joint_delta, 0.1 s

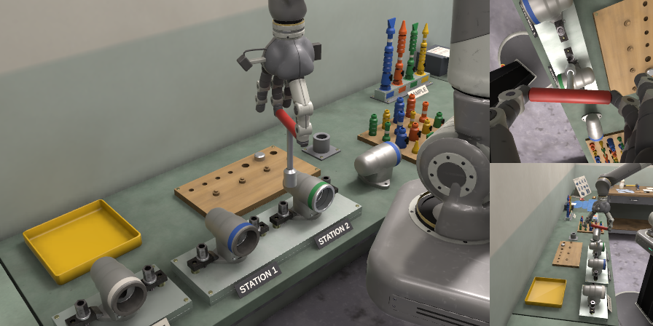R joints 14 -2 -9 124 -19 68 5, 410 -147 1098, 0 0 -100, 70 -72 0, 113, tips 0 -71 176, 30 98 176, 0 65 178, -30 98 176. Torso joints 777. Camera 28 748 1567, 42 -76 -50, -89 -46 -5

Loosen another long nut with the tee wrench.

R497518506522525452594485t500530500i500500500m500456495r500500500
